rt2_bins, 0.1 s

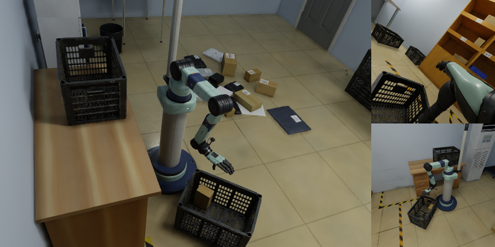R 474 163 522, 50 28 -82, 72 40 57, 96, tips 16 -27 114, 21 120 115, 4 121 116, -13 122 113, -28 117 92. Camera 1413 -630 1925, -66 34 -67, 35 93 13

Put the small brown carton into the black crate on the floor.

1 128 128 128 128 128 128 0 128 128 128 128 128 128 128 128 128 128 128 128 128 128 128
